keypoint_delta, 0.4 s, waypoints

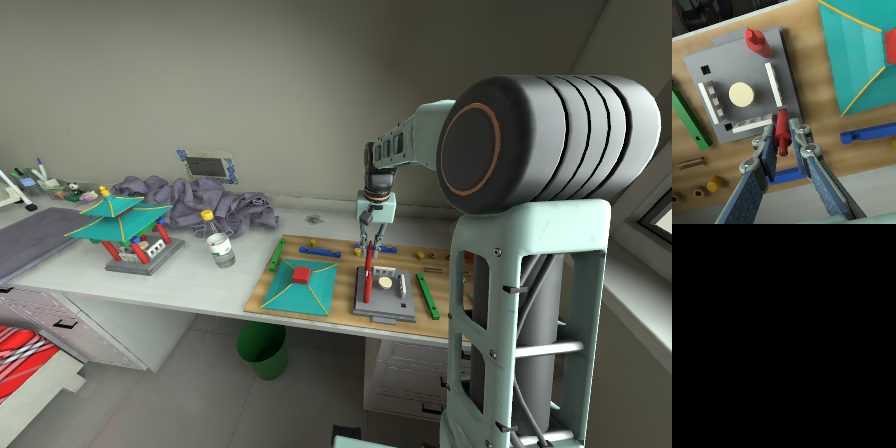R 100 458 488, 0 100 -1, -99 0 15, 18. Base. Camera 589, 0 59 80, 100 0 0

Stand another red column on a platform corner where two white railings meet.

R500518500482500503517500498 B500500500
